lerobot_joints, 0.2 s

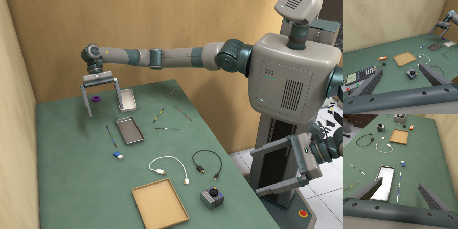R joints -18 69 44 85 -75 98 -67, 430 -650 120, 35 54 -77, 84 -54 0, 128. L joints 52 40 -29 131 -101 77 17, 547 80 253, 37 -75 -54, -85 -51 12, 128. Torso joints 632. Camera 1274 265 981, -67 -45 -59, -56 83 -1
{"right_j1.pos": -18.4, "right_j2.pos": 68.7, "right_j3.pos": 44.2, "right_j4.pos": 85.3, "right_j5.pos": -74.5, "right_j6.pos": 98.4, "right_j7.pos": -67.4, "right_grip.pos": 100, "left_j1.pos": 52.5, "left_j2.pos": 40.4, "left_j3.pos": -28.9, "left_j4.pos": 131.4, "left_j5.pos": -100.9, "left_j6.pos": 76.7, "left_j7.pos": 16.9, "left_grip.pos": 100, "t1.pos": 631.8}

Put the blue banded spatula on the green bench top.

{"right_j1.pos": -18.4, "right_j2.pos": 68.9, "right_j3.pos": 44.4, "right_j4.pos": 85.1, "right_j5.pos": -74.4, "right_j6.pos": 98.8, "right_j7.pos": -67.4, "right_grip.pos": 100, "left_j1.pos": 52.5, "left_j2.pos": 40.4, "left_j3.pos": -28.9, "left_j4.pos": 131.4, "left_j5.pos": -100.9, "left_j6.pos": 76.7, "left_j7.pos": 16.9, "left_grip.pos": 100, "t1.pos": 631.7}
